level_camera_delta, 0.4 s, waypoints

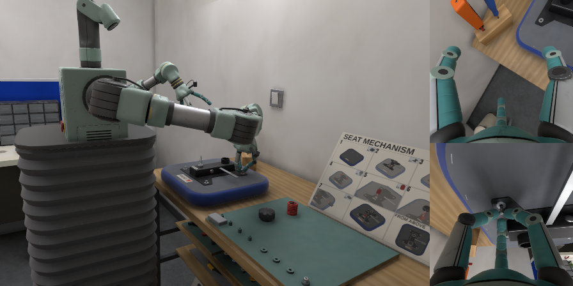R 122 399 1206, -9 97 22, -98 -12 13, 11, tips 0 -14 146, 12 7 146, -10 6 146. L -83 213 1503, 59 81 -3, -4 -1 -100, 142, tips 0 82 147, 71 -41 147, -71 -41 147. Base. Camera 479, 1 24 97, 100 -3 0

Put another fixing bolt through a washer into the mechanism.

R502494495539500515499t500501500i499499500m500500500 L500500500 B500500500
